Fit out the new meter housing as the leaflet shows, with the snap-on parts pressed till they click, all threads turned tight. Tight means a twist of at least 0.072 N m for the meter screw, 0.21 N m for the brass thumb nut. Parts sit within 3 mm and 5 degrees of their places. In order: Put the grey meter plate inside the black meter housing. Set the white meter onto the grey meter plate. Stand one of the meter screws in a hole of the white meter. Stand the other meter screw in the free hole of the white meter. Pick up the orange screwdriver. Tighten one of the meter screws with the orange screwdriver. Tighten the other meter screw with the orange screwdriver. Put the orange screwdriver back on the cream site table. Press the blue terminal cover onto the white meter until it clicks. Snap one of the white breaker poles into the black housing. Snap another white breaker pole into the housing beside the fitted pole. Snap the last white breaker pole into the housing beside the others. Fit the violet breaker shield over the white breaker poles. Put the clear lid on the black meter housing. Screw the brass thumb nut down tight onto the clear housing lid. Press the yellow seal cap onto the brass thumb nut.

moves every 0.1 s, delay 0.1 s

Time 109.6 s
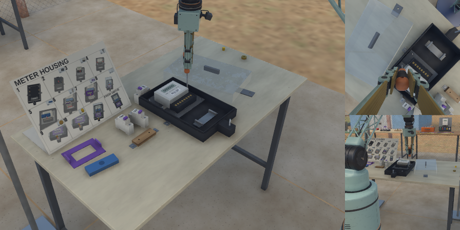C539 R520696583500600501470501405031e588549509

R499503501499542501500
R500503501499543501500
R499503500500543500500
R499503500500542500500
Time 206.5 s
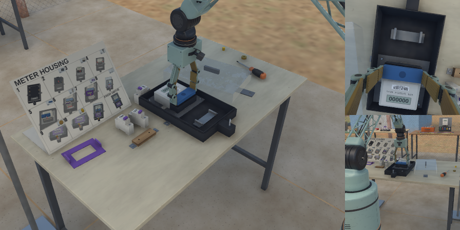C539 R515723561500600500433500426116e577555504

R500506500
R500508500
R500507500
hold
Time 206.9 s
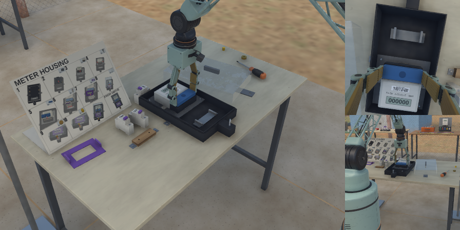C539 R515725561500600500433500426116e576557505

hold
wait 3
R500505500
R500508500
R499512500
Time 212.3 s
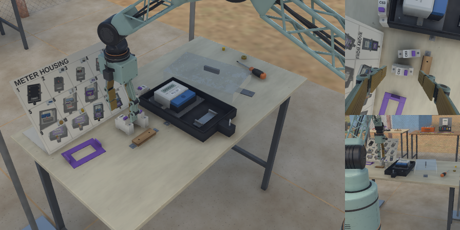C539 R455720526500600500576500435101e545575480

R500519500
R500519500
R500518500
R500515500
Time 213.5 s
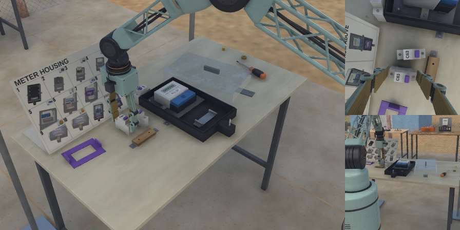C539 R455731525500600500576500435079e543580481

R500499500500500500490
R500500500500500500490
R500500500500500500490
hold
hold
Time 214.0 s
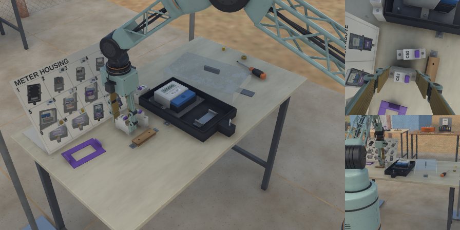C539 R455731525500600500576500435078e543581482

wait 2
R500490500
R501478500
R503464500
R507458501
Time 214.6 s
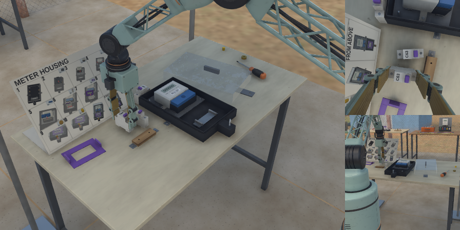C539 R456726525500600500576500435078e544578481

R518459503
R529465505
R544477509499501500500
R557488511499501499500
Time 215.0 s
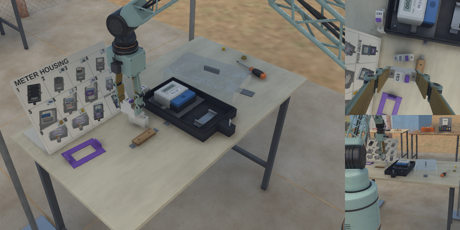C539 R464710527499600501576502435078e552564479

R564498512
R565503511499501498500
R566505512
R566506512
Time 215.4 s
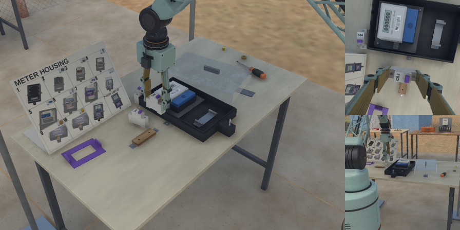C539 R491710532497600500575502434078e566549483

R566506512500501497500
R565506512
R566505511
R563507511499501498500
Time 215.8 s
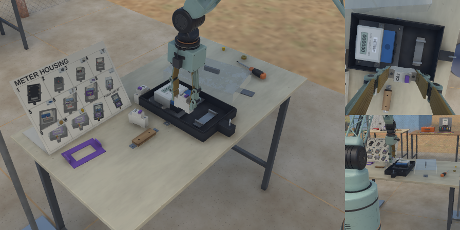C539 R518712536498600501574502433078e580539487

R551515509
R535522507
R518526503
R506523501
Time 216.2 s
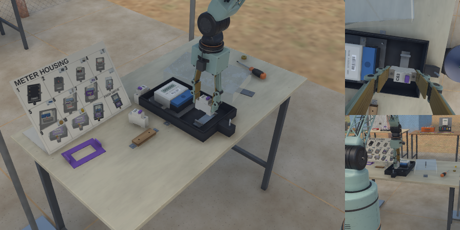C539 R538720540498600499574501432078e588538495

R500514500
R499505500501500499500
hold
hold
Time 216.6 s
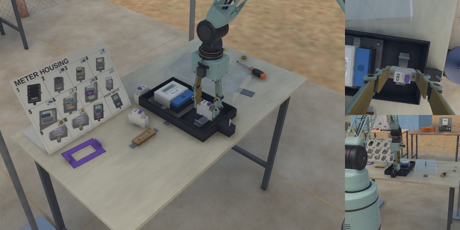C539 R538724540500600500574500432078e586540496

R500503501
R500507501
R500510501
R500509500
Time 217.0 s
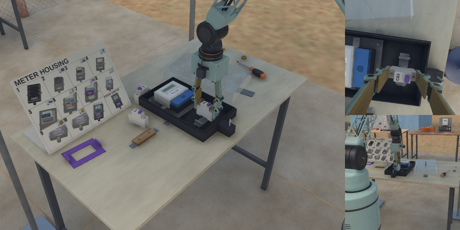C539 R538726540500600500574500432078e585541497

R500508500
R500508499
R500505500
hold
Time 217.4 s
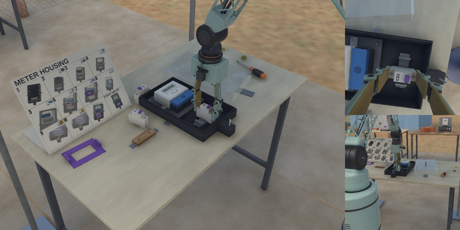C539 R538728540500600500574500432078e584544498

R501505499500500501500
hold
hold
R500502500
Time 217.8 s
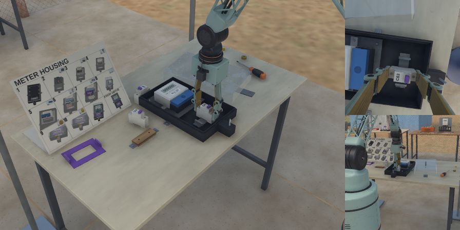C539 R538728540500600500574501432078e584543498

R500499500
R501498499
hold
R500502499
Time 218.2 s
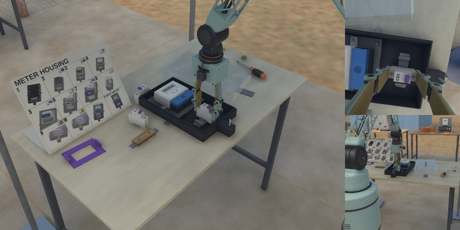C539 R538728540499600500574501432078e585543498

R500506500
R500505500
hold
hold
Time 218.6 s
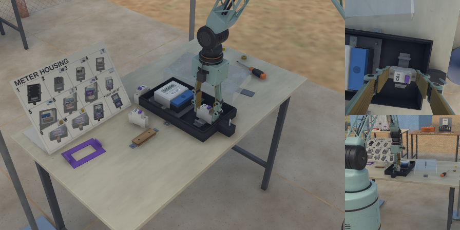C539 R538729540500600500574500432078e584544498

hold
R500503500
R500505499
R500508500
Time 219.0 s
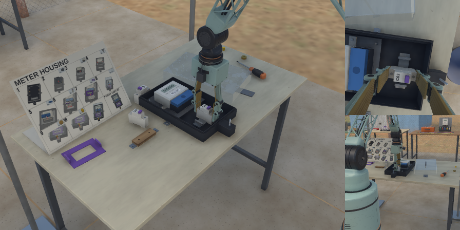C539 R538730540500600500574500432078e584544499

R500511499
R500513500
R500515499
R500516499
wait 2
R500512500
R500507500
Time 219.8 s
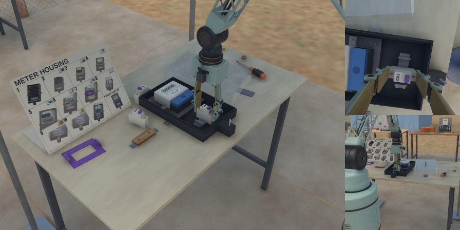C539 R538730540500600500574500432078e583544499

R500503499
R500499499
hold
hold
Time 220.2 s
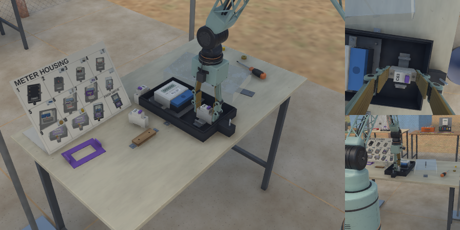C539 R538730540500600500574500432078e584544498

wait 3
R500499499500500500511
hold
hold
R500499500
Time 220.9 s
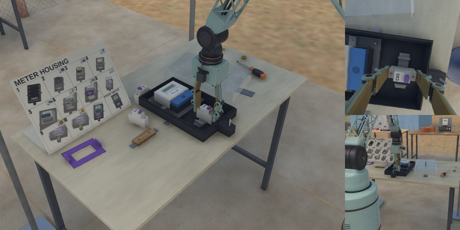C539 R538729540500600500574500432090e584544498

hold
hold
R500490500
R500479500
R500466500
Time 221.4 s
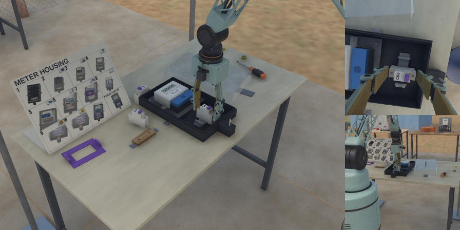C539 R538725540500600500574500432090e586541497

R495462500
R478470498500498500500
R458484496500496499504
R443498495499494499500
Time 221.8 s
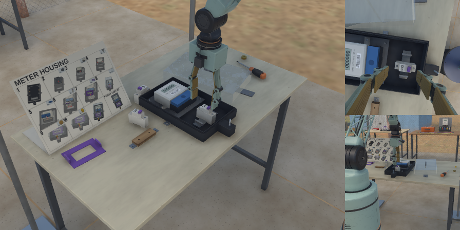C539 R530713539499600501575501434090e586536490

R437503495499493499506
R434505495500493500500
R433506494501494501500
R434506494501494502500
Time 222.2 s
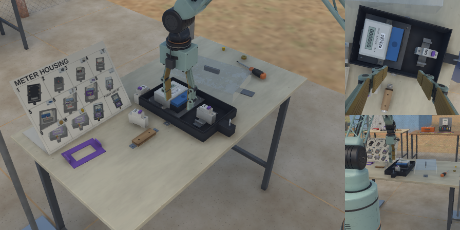C539 R503714537502600500581498442096e571548488

R434506495500493503503
R435506495500493502500
R440505495501494502500
R454504496501496503500
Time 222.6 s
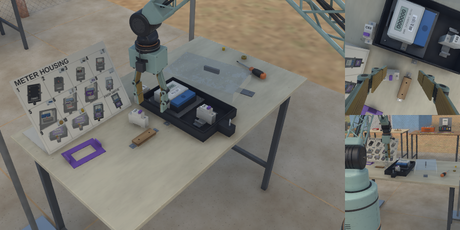C539 R480715535503600499586497449099e560558486

R470504498501497503500
R485502500
hold
R500501500
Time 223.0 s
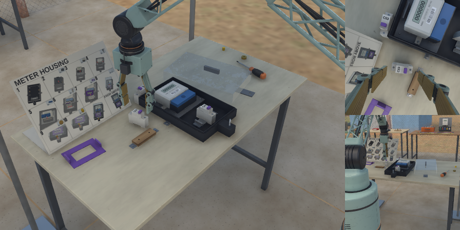C539 R468716534501600500588499452099e553567485

hold
hold
hold
R499506500
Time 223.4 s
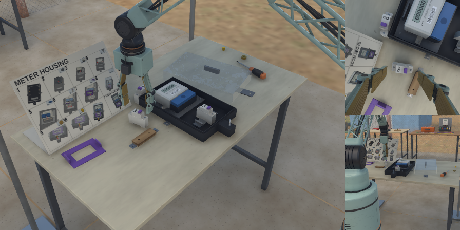C539 R469716534500600500588500452099e553566485

R498513500
R498519500500501500500
R499519500
R500519500
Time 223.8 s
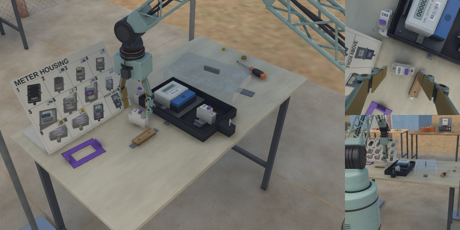C539 R468723534500600500587500451099e551570486

R500519500
R500518500
R500516500
R500509500
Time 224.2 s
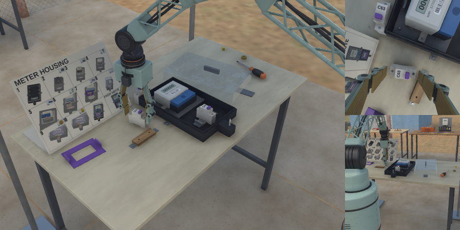C539 R468730534500600500587500451099e549574487

hold
hold
R500499500500500500460
R500500500500500500460
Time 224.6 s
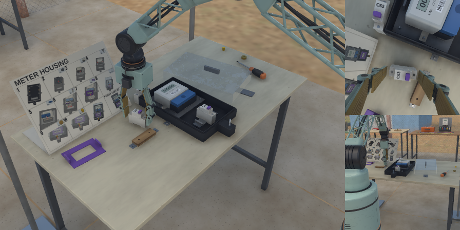C539 R468731534500600500587500451098e549575487

R500500500500500500460
R500500500500500500460
R500500500500500500490
R500500500500500500490
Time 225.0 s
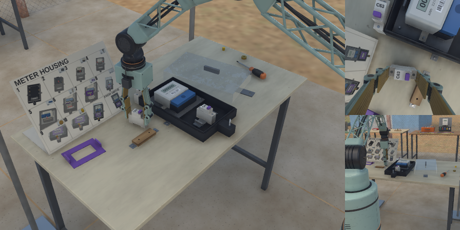C539 R468731534500600500587500451079e549575487

R500500500500500500490
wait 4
R500491500
R502482500
R512472500500501500500
R524471500499502500500
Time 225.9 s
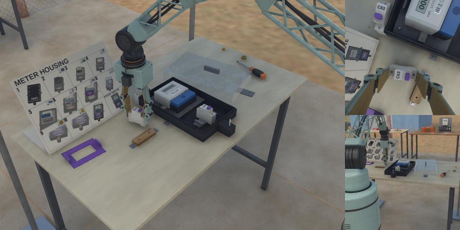C539 R468728534500600500587500451078e550572487

R541476499499504500500
R554482499499506499500
R561487500499507499500
R561487500499506498500
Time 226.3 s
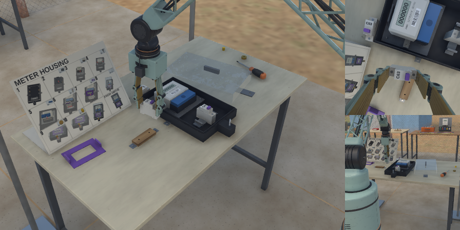C539 R487717534498600501584502445078e565552486

R561488500499506497500
R561488499499506497500
R562488499499506497500
R559489499499506497500
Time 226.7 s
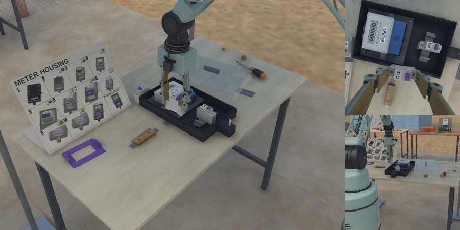C539 R509713534498600501579503439078e576542486

R550497500499506497500
R538507501499504497500
R521520500499502497500
R507528500
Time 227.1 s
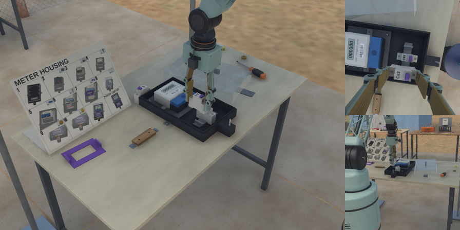C539 R532713533498600500574501433078e587534488

R500529500
R500523501
R500511500
R500504500
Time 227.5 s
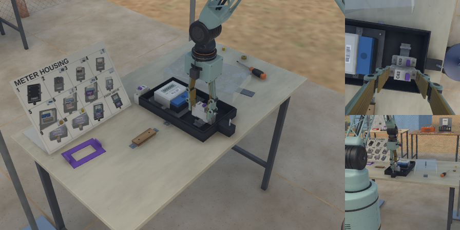C539 R532723533501600500574499433078e582541492

hold
hold
R501501502
R502503503
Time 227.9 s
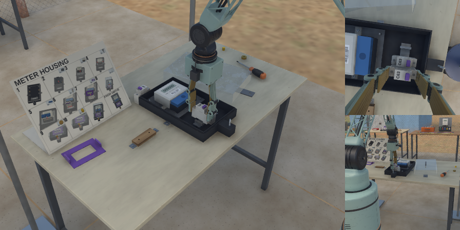C539 R532724533500600500574500432078e582540492

R502506502
R501507501
R500507500
R500507500
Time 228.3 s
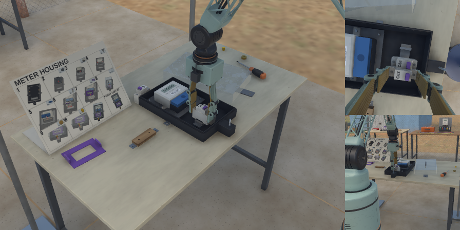C539 R533726534500600500574500432078e581542493

R500507499
R500507500
R500504500
hold
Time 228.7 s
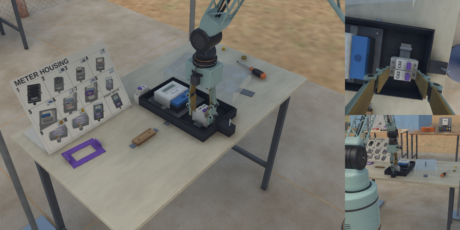C539 R533729534500600500574500432078e580544494

hold
hold
R500505500
R500508500
R500512500
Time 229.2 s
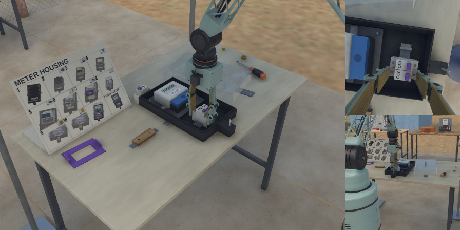C539 R533729534500600500574500432078e580544494

R500514500
R500514501
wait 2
R500510500
R500506500
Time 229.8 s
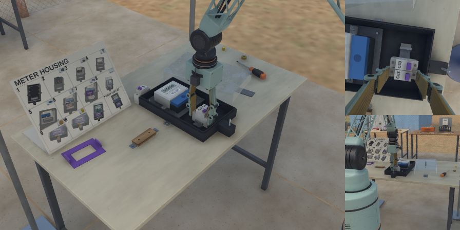C539 R533729534500600500574500432078e580544494

R500502500
R500499501
R500498501
hold
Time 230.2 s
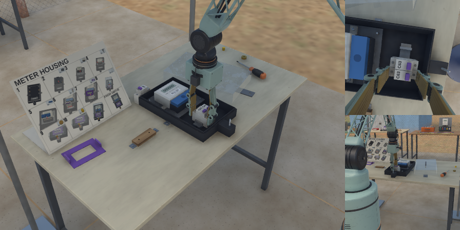C539 R533729534500600500574500432078e580544494

hold
hold
hold
R500498500500500500511
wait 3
R500501500
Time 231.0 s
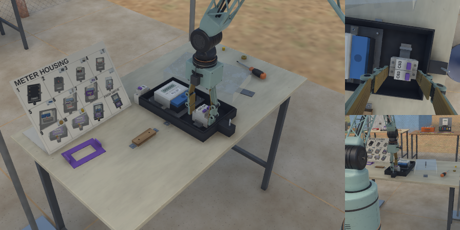C539 R533729534500600500574500432090e580544494

hold
hold
hold
R500491500
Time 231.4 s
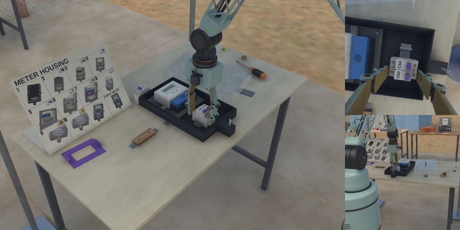C539 R533729534500600500574500432090e580544494

R500481500
R500469500
R498464502500501500497
R490468507499507500500
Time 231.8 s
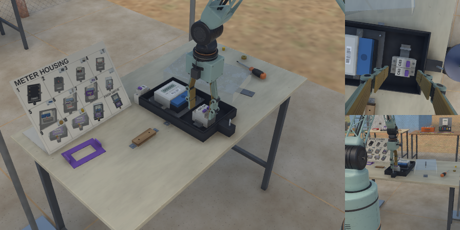C539 R532718534500600501573501432089e585537490

R480480514499514500494
R467494523499522499500
R458501529500528499496
R453504532500531500500
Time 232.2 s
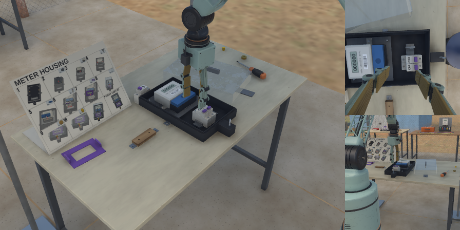C539 R523712541501600500555499417081e584538490

R453505532501532501496
R453504533501532501500
R452505533502532502495
R452505533502532502500
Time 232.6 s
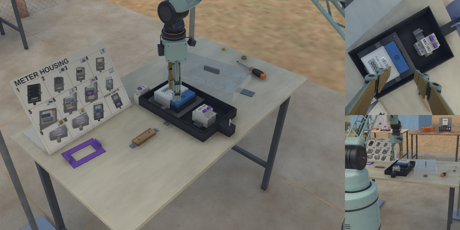C539 R501713557502600499506499400071e571556499

R452504532502532502497
R453505532502531502500
R455506530502530502497
R461504526502526502500
